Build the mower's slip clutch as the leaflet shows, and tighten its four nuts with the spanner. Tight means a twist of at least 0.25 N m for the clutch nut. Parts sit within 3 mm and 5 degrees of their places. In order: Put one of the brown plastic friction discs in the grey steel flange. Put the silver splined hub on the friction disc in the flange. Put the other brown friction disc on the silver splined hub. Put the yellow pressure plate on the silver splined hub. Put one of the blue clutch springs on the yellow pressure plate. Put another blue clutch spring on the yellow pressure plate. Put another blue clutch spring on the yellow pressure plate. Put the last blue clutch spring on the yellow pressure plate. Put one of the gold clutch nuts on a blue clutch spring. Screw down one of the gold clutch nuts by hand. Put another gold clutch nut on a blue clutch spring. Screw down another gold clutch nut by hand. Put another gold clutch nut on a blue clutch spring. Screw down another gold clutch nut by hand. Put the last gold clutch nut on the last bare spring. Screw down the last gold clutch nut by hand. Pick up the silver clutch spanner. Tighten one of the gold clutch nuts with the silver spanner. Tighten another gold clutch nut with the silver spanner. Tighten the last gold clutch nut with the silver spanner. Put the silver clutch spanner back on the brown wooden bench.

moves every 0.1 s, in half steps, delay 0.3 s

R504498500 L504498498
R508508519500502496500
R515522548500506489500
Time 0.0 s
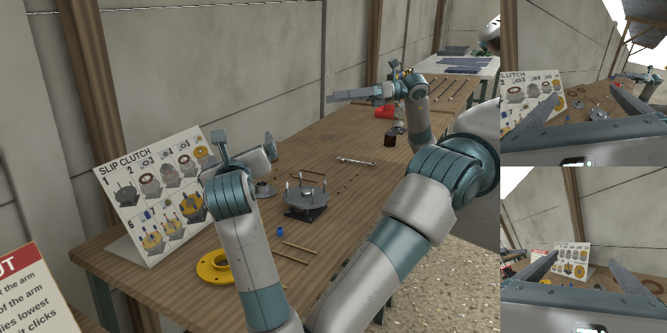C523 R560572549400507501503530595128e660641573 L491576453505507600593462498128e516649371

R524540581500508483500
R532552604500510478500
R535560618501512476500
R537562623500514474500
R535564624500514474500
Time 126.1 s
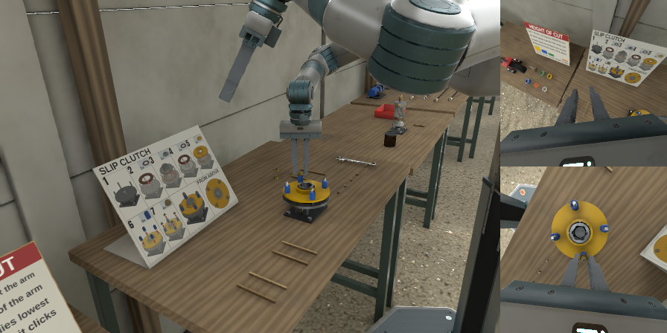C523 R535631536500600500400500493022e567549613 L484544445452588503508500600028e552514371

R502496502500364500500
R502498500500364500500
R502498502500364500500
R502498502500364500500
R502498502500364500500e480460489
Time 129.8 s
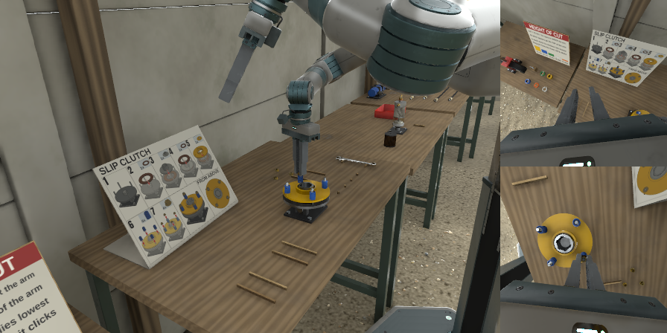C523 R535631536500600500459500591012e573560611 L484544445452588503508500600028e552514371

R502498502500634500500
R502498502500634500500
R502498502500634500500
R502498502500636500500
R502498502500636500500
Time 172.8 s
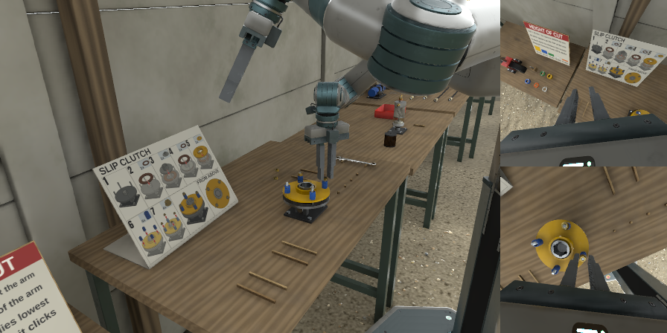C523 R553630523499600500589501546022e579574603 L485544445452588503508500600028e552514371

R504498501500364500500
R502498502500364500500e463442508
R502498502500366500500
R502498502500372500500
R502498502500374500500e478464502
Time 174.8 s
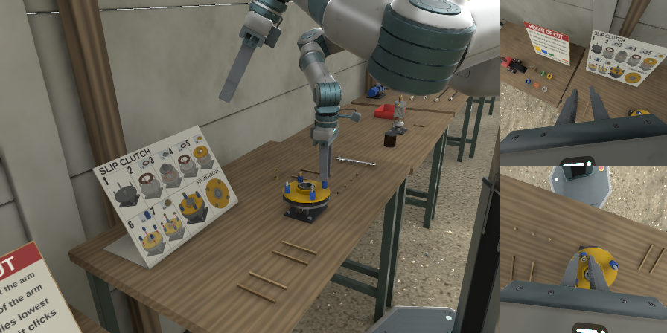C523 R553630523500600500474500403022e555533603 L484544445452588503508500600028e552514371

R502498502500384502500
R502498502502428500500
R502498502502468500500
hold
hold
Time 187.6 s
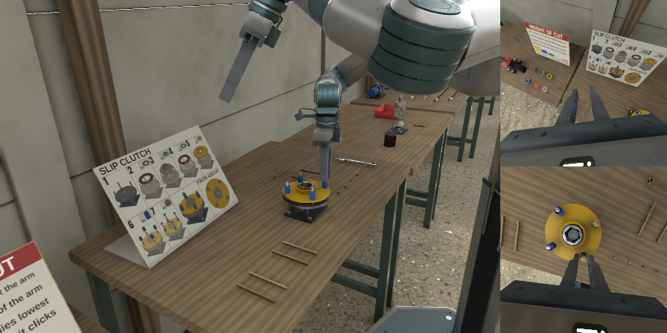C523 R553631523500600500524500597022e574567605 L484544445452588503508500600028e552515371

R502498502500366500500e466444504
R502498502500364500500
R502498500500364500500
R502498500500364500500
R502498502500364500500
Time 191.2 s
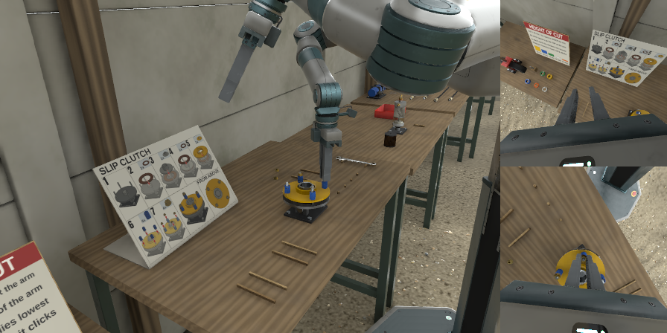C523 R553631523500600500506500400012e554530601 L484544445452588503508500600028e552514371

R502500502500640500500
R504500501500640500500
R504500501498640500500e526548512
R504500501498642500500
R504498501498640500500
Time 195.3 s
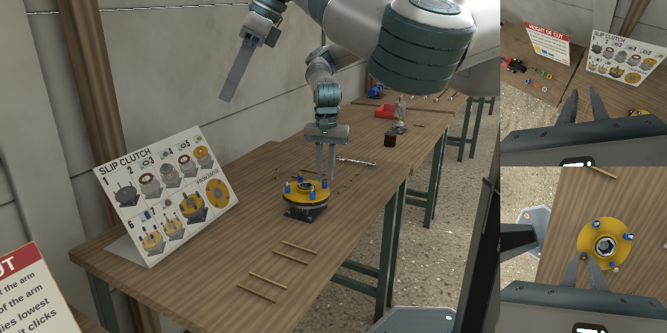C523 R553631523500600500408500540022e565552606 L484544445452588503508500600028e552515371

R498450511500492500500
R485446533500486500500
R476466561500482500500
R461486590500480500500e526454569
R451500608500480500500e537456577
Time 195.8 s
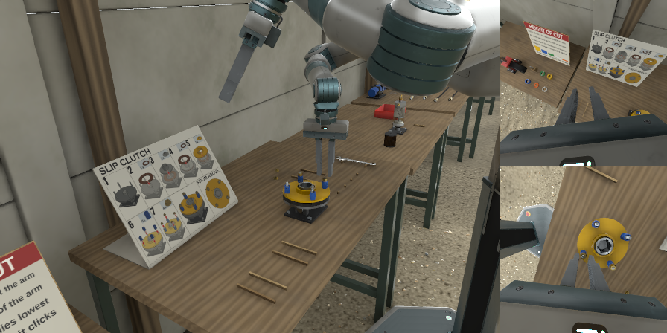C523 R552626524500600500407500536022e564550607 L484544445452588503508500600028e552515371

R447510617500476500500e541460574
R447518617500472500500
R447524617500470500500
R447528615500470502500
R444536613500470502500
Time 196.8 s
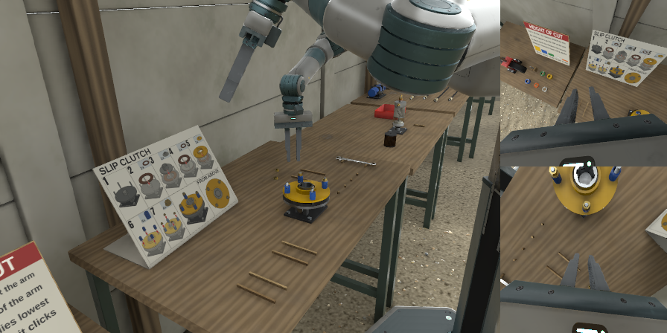C523 R529633570501600499400501497022e580537633 L485544445452588503508500600028e552515371

R448540578500476502500
R461530559500482502500
R477518532500488502500
hold
R498500502
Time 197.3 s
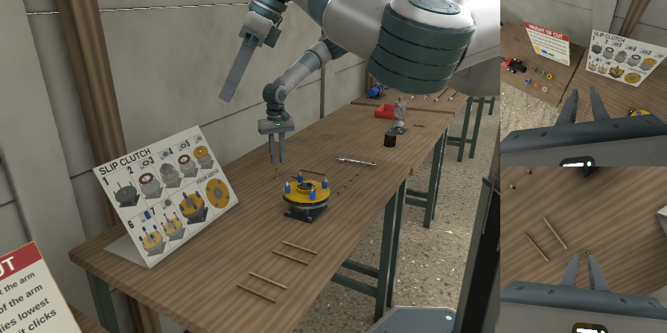C523 R517643589501600500403501477022e581539633 L484544445452588503508500600028e552515371

hold
hold
hold
hold
hold
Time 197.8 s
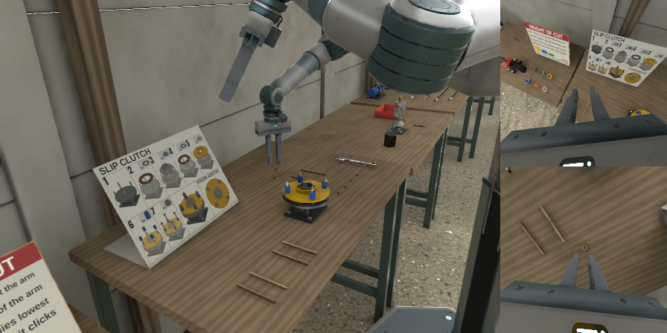C523 R516644591500600500403500474022e580539632 L484544445452588503508500600028e552515371

R502498498
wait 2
R503512493500492500500
R504526489500482500500
R507542483500472500500e484518476
R507546481500470502500
R507542485500474502500
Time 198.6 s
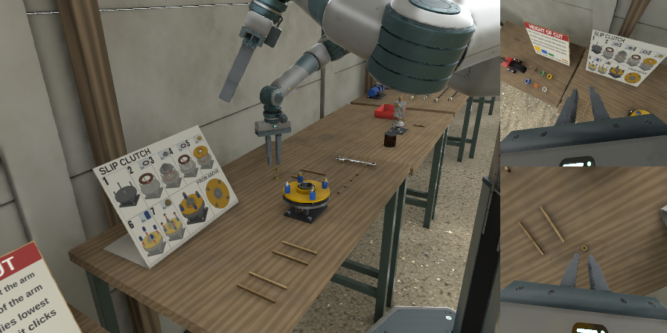C523 R516646590500600500405500470022e580540631 L485544445452588503508500600028e552515371

R506534489500482500500
R505528495500490500500
R504524497
R502518498
R502508498
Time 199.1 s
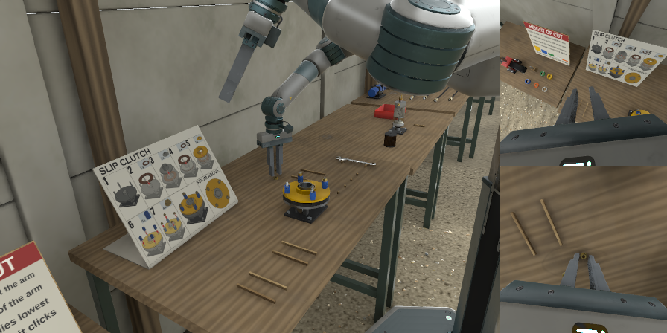C523 R517655587500600500411500454022e578544628 L484544445452588503508500600028e552514371

hold
hold
R502498500500500500478
hold
R502498500
hold
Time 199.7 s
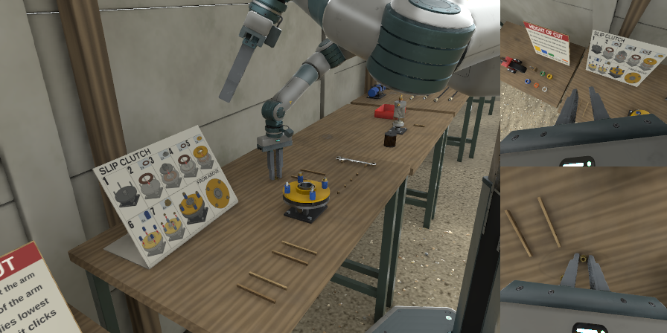C523 R517657587500600500411500454022e578545627 L484544445452588503508500600028e552514371

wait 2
R502468500500494500500
R503436493500488500500
R503412471500480500500
R507412444500476500500
R507422412500474500500
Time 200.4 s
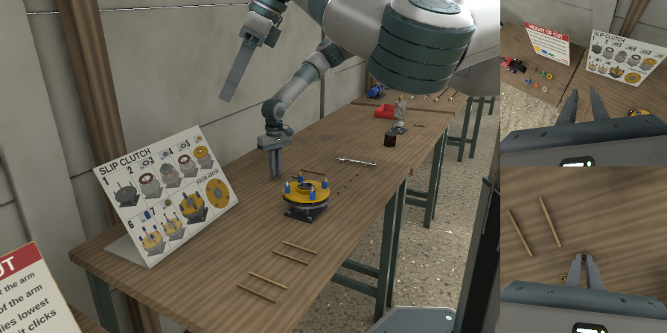C523 R517653586500600500413500451012e578543628 L484544445452588503508500600028e552514371

R507432387500472500500
R505438373500470500500
R506444369500468498500
R504446369500466498500e437482430
R506448369500464498500
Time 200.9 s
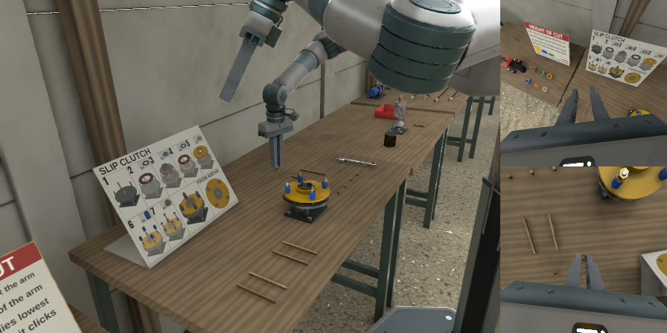C523 R517637568499600500424500435012e572536625 L485544445452588503508500600028e552514371

R504450367500462500500
R506452369500460500500
R503456374498460500500
R503462386498464500500
R501476413498474500500
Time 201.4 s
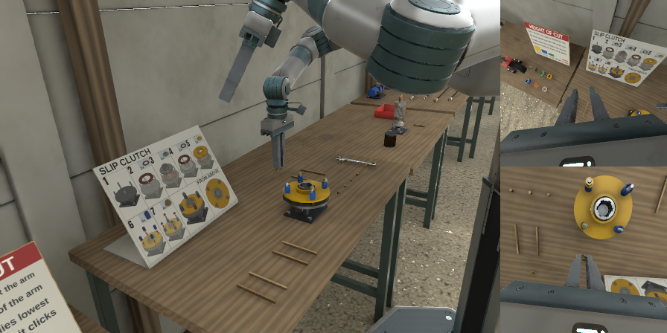C523 R518626540500600500444500417012e559533609 L484544445452588503508500600028e552514371

R502490441500484500500
R503506469
R504516487
R504518497
R502514502
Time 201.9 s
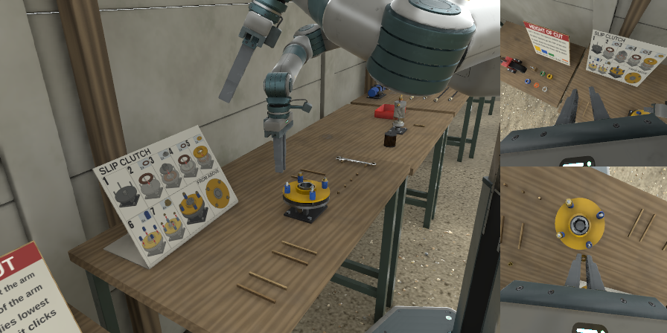C523 R517622522500600500460500408012e553531597 L484544445452588503508500600028e552514371

R503510504
R502508502
hold
hold
hold
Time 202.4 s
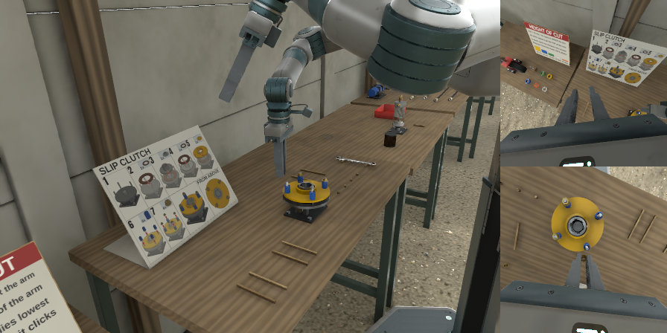C523 R518625521500600500460500408012e552534595 L484544445452588503508500600028e552514371

hold
hold
R503498504
R503498506
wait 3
R511498494
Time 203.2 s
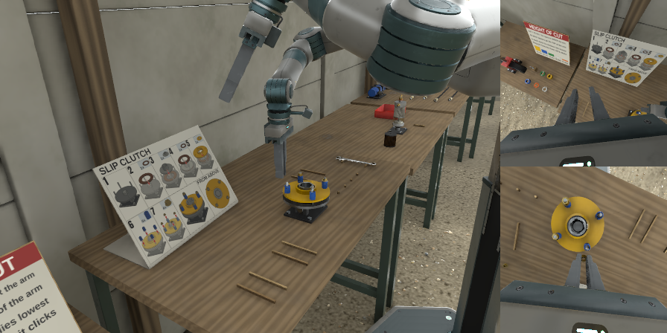C523 R518626522500600500460500408012e552534595 L484544445452588503508500600028e552514371

R518498489
R526500483
R524500484
R522500486
R517502491
R511510496
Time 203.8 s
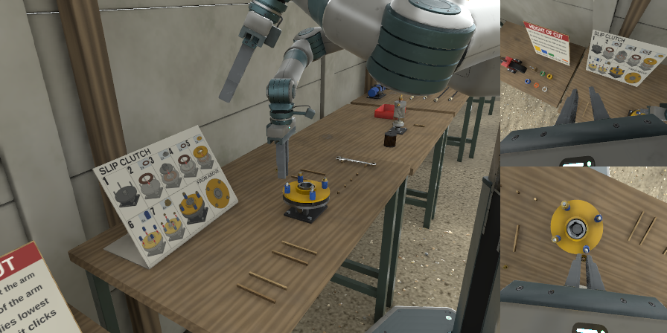C523 R520626520500600500460500408012e552534595 L484544445452588503508500600028e552514371

R506516499
R502518500
R500516500
R502510502
R502510502
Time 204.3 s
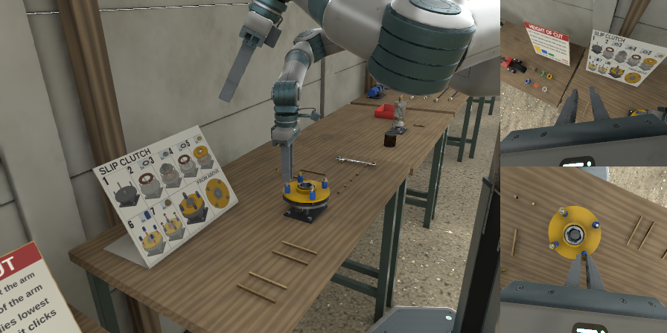C523 R523628518500600500460500408012e552536594 L484544445452588503508500600028e552514371

hold
R502508502500498500500
hold
hold
R502504502
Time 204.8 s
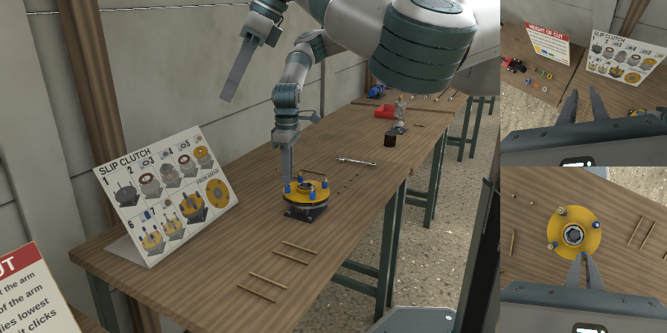C523 R522629518500600500460500408012e552536593 L485544445452588503508500600028e552514371

R502502502
R502500502
hold
hold
R502502502
hold
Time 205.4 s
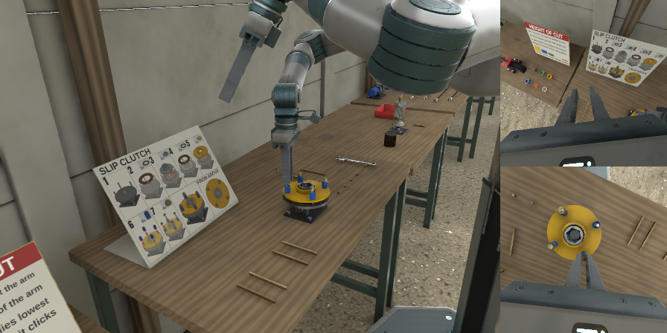C523 R522629518500600500461500408012e552536593 L484544445452588503508500600028e552515371

R502504502
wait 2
R502506502
hold
R500504502
R501504504
R503504504
R505506503
hold
R504504501
hold
R504504499
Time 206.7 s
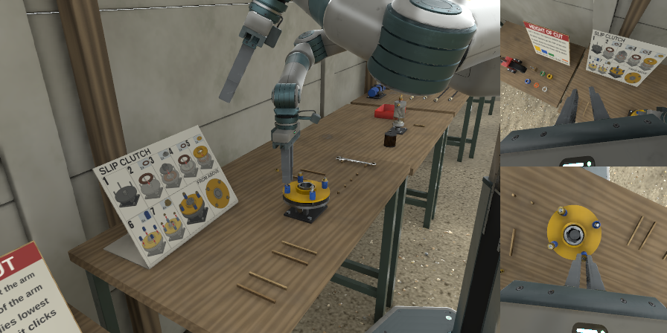C523 R522629518500600500461500408012e552536594 L485544445452588503508500600028e552514371

hold
R502506500
R500504500
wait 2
R498504502
hold
R499504504
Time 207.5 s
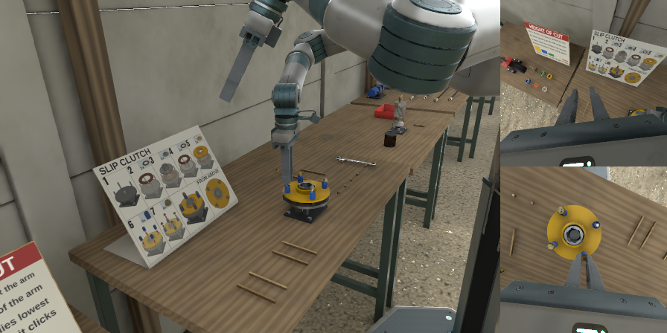C523 R522629518500600500461500408012e552536593 L485544445452588503508500600028e552514371

R503502504
R505500503
R504502501
R502506502
R502508502
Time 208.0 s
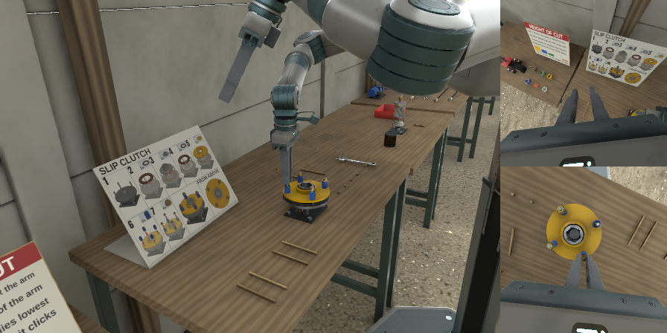C523 R522630518500600500461500408012e552537593 L484544445452588503508500600028e552514371

R504510501
hold
R504512501
R504510501
R505508503
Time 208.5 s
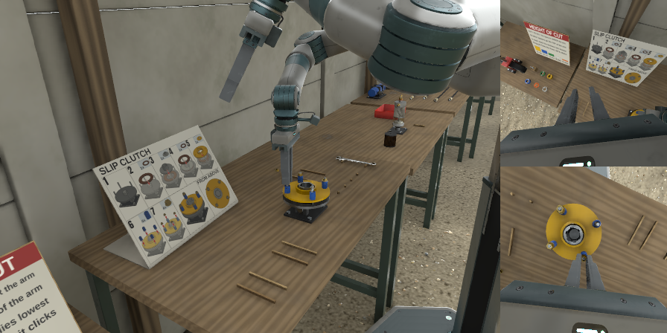C523 R522630518500600500461500408012e552537593 L485544445452588503508500600028e552514371

hold
R505506503
R502498502
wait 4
R502498502500516500500
R502498502500530500500
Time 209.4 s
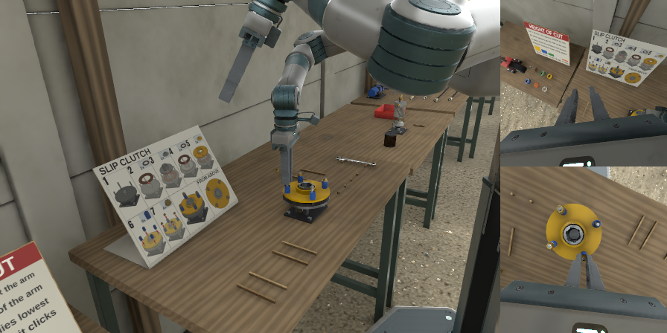C523 R522630518500600500461500408012e552537593 L484544445452588503508500600028e552514371

R502498502500544500500
R502498502500546500500
R502498502500548500500
R502498502500550500500
R502498502500574500500
R502498502500602502500
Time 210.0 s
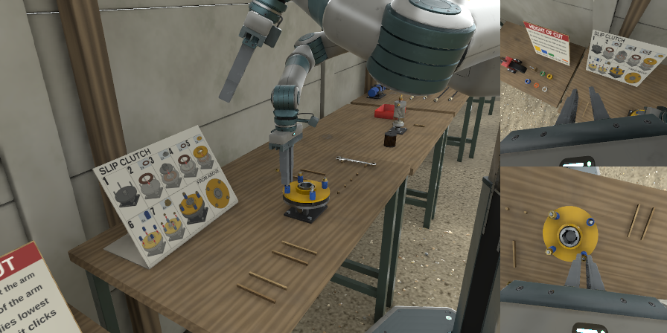C523 R522630518500600500440500420012e553539593 L484544445452588503508500600028e552514371

R502498502500622502500
R502498502500630502500
R502498502500630500500
R502498502500630500500
R502498502500632502500
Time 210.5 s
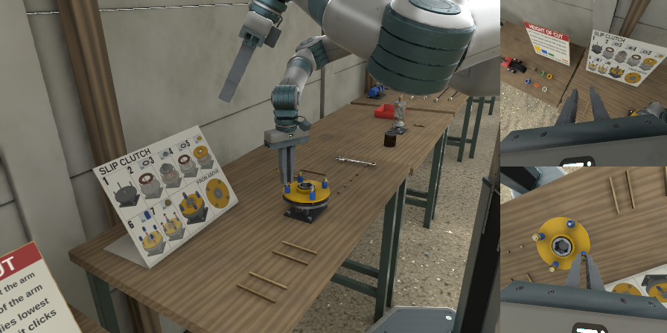C523 R522630518500600501403500474012e555544594 L484544445452588503508500600028e552514371

R502498502500632502500
R502498502500632502500
R502498502500632502500
R502498502500632502500
R502498502500632502500
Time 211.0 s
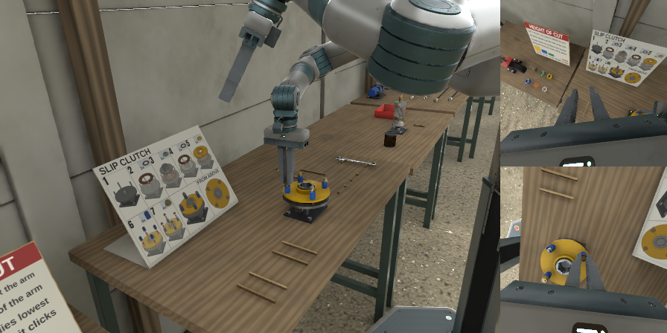C523 R522630518500600501425500566012e558551593 L484544445452588503508500600028e552514371

R502498502500632502500
R502498502500632502500
R502498502500632502500
R502498502500632502500
R502498502498632500500e520536488
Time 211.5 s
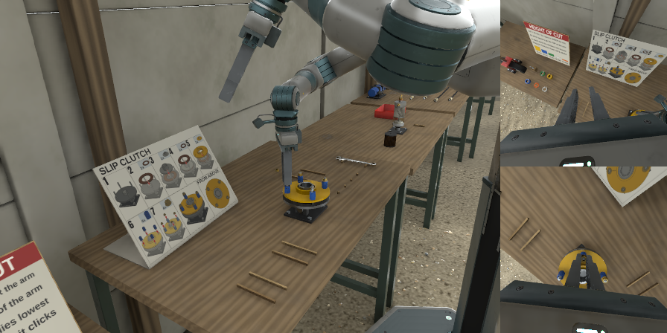C523 R522630518501600501513499599012e562560592 L484544445452588503508500600028e552514371

R502498502498632500500
R502498502498632500500
R502498502500624500500
R502498502500588500500
R502498502500546500500
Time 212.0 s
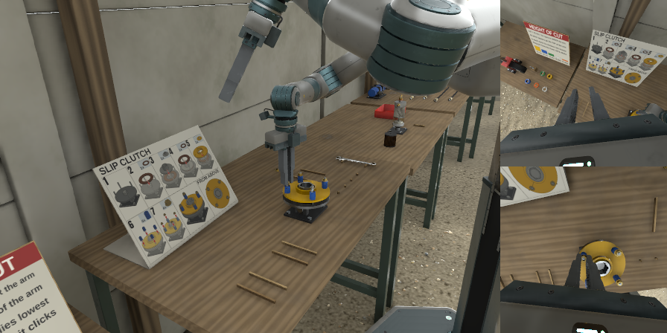C523 R522630518501600500590499545012e567569590 L484544445452588503508500600028e552514371

hold
hold
hold
R502498502500500500510
hold
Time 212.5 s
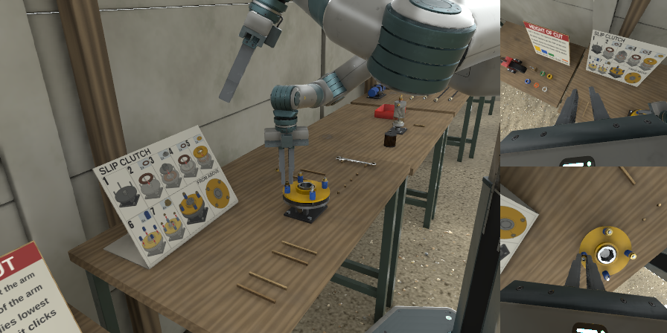C523 R522630518501600500600499497012e570572588 L484544445452588503508500600028e552514371

R502498502500494500500
R504498501500456500500
R502498502500412500500
R502498502500380500500
R502498502500368500500
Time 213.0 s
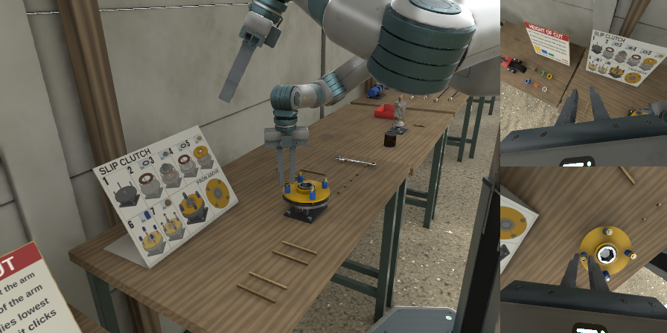C523 R522630518501600500600499499022e569572588 L484544445452588503508500600028e552514371

R502498502500366500500
R502498502498364500500
R503498504498364500500
R503498504500364498500
R502498502500364500500
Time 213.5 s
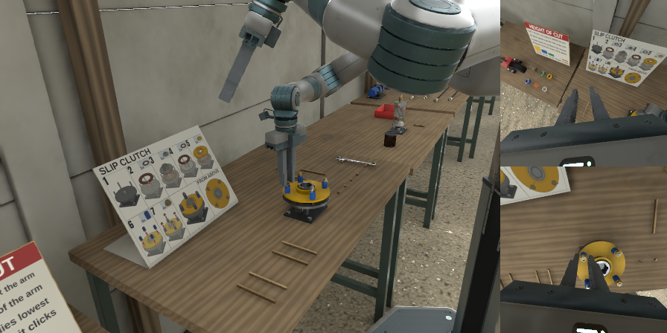C523 R522630518500600501564499577022e564563591 L484544445452588503508500600028e552514371

R502498500500366500500
R502498502500366500500
R502498502500364498500
R502496502500364498500
R502498502500364498500
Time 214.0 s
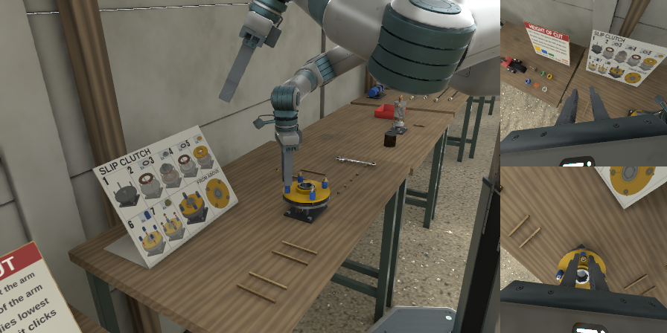C523 R522630518500600501469499595022e559554593 L484544445452588503508500600028e552514371

R502498500498366500500
R502498502498364500500
R504498501500364500500
R502496502500364500500
R504498501500366500500
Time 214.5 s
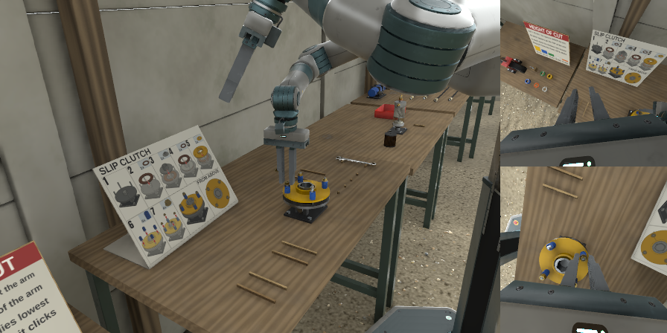C523 R522630518500600501403500525022e556546594 L484544445452588503508500600028e552514371

R502498502500366498500
R502498502500364498500
R502498502500364500500
R502498500500364500500
R502498502500364500500
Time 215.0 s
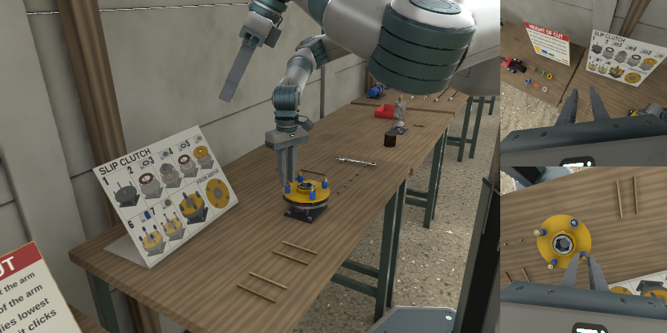C523 R522630518500600500427500431022e553539593 L484544445452588503508500600028e552514371

R502498500500364500500
R502498502500372500500
R504498501500410500500
R503498504500452500500
hold
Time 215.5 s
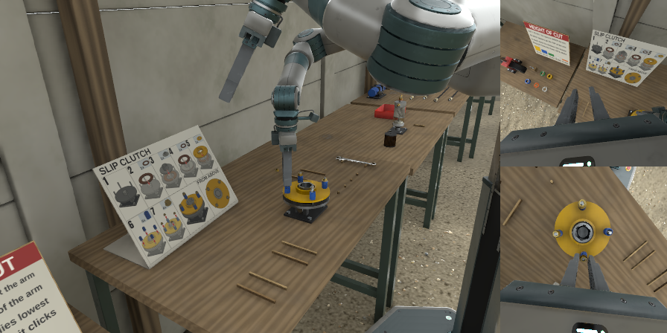C523 R522630518500600500519500402022e551533592 L484544445452588503508500600028e552514371

R502498502
hold
R502498502500502500487
hold
hold
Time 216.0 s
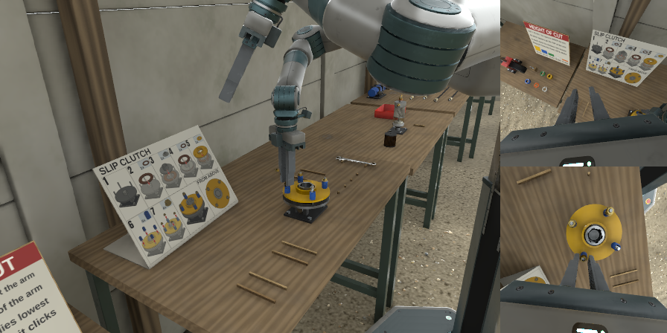C523 R522630518500600500548500412022e551532592 L484544445452588503508500600028e552514371

hold
R502500502500506500496
R502500502500544500500
R502500502500588500500
R502500502500620500500
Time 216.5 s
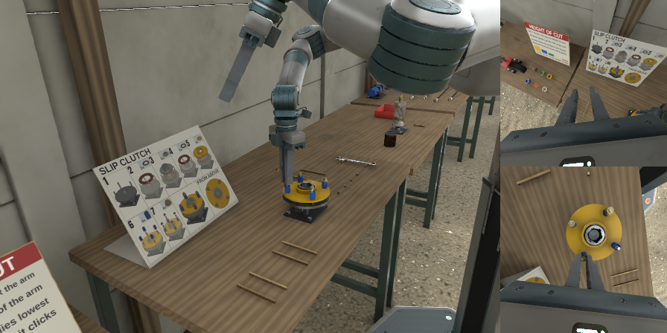C523 R522630518500600500547500412012e551532592 L484544445452588503508500600028e552514371

R502500502500632500500
R502500502500636500500e509526503
R502500502500636502500
R502500502500636502500
R502500502500636502500
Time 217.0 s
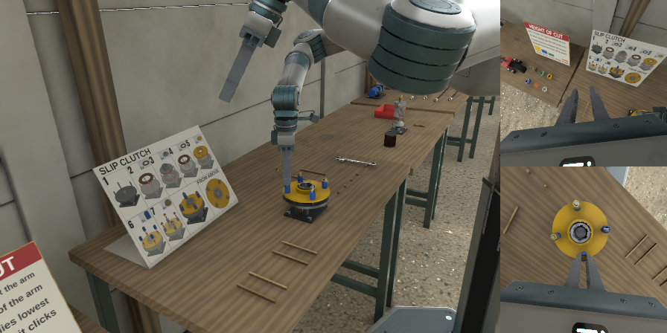C523 R522630518500600500470500405012e552537593 L484544445452588503508500600028e552514371

R502500502498636500500
R502500502498636500500
R502498502498636500500
R502498502500636500500
R502498502500634500500
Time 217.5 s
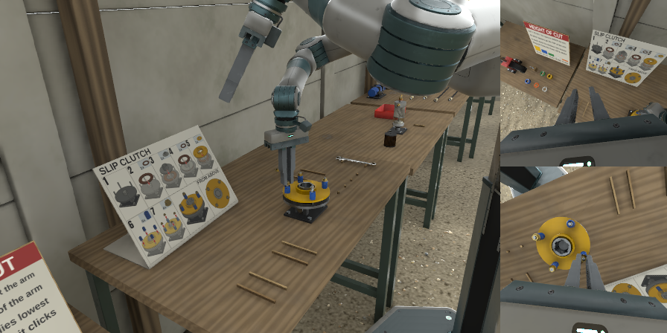C523 R522630518500600501403500475012e555543594 L484544445452588503508500600028e552514371

R502498502500634500500
R502498502500636502500
R502498502500636502500
R502498502500636502500
R502498502500636500500
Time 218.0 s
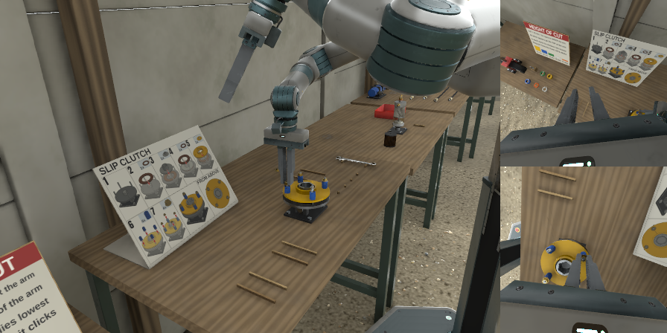C523 R522630518500600501427500568012e558551594 L484544445452588503508500600028e552514371

R502498502500636500500e515534491
R502498502500636500500
R502498502500634500500
R502498502500636500500
R502498502500636502500
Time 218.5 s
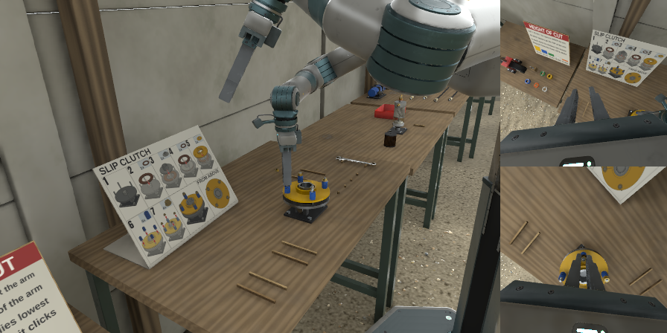C523 R522630518501600501509499600012e561558593 L484544445452588503508500600028e552514371

R502498502500636502500
R502498502500634500500
R502498502500628500500
R502498502500590500500
R502498502500548500500
